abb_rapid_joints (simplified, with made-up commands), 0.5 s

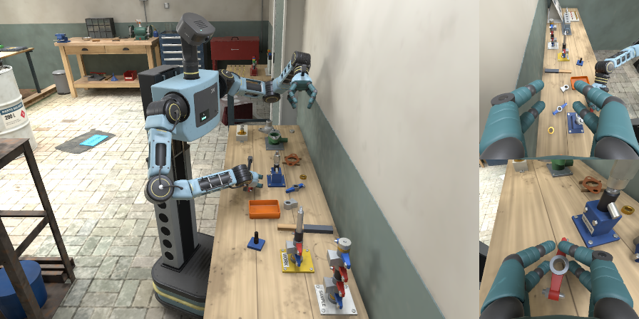R joints 14 43 -48 115 83 -56 30, 324 -2 45, -10 80 -59, 99 13 0, 3, tips 19 -13 128, 19 7 126, -19 21 130, -19 -20 130. L joints 58 47 -27 110 98 -83 73, 488 119 381, 27 -74 -62, -94 -34 0, 43, tips 19 29 131, 19 -30 131, -19 -30 131, -19 30 131. Torso joints 712. Base. Camera 780 -1151 800, -36 81 -46, 91 40 -1
T_ROB_R: MoveAbsJ [14.1,42.7,-48.1,115.0,82.8,-55.8,29.9], v10, fine, tool0;
T_ROB_R: g_MoveTo 2.9;
T_ROB_R: Set_thumb [18.6,-12.6,127.7];
T_ROB_R: Set_index [18.6,6.5,126.1];
T_ROB_R: Set_middle [-18.6,20.7,130.2];
T_ROB_R: Set_ring [-18.6,-20.3,130.5];
T_ROB_L: MoveAbsJ [58.0,47.4,-26.8,110.2,97.9,-82.8,72.8], v10, fine, tool0;
T_ROB_L: g_MoveTo 42.9;
T_ROB_L: Set_thumb [18.6,29.3,130.7];
T_ROB_L: Set_index [18.6,-29.9,131.2];
T_ROB_L: Set_middle [-18.6,-30.1,131.0];
T_ROB_L: Set_ring [-18.6,29.7,130.8];
Set_torso [711.9];
Set_base [0.0,0.0,0.0];

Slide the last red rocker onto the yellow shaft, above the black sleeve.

T_ROB_R: MoveAbsJ [11.1,47.7,-37.4,126.2,62.8,-46.5,67.5], v200, fine, tool0;
T_ROB_R: g_MoveTo 2.0;
T_ROB_R: Set_thumb [18.6,-12.4,127.6];
T_ROB_R: Set_index [18.6,6.0,125.5];
T_ROB_R: Set_middle [-18.6,7.2,125.3];
T_ROB_R: Set_ring [-18.6,-6.6,125.5];
T_ROB_L: MoveAbsJ [58.0,47.5,-26.8,110.3,97.9,-82.8,72.9], v10, fine, tool0;
T_ROB_L: g_MoveTo 43.1;
T_ROB_L: Set_thumb [18.6,29.4,130.8];
T_ROB_L: Set_index [18.6,-29.5,131.2];
T_ROB_L: Set_middle [-18.6,-31.1,131.0];
T_ROB_L: Set_ring [-18.6,29.5,130.8];
